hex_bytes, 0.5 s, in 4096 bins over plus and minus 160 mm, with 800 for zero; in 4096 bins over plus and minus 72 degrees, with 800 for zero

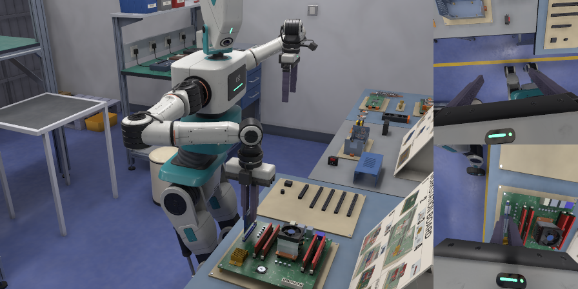R 83 675 1048, 0 100 0, 90 0 -44, 11. L 280 497 1651, 0 100 0, -36 0 -93, 128. Base. Camera 756, -1 40 92, 100 2 0

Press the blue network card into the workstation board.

80880085D800800800FFF800800800800800800000800800800
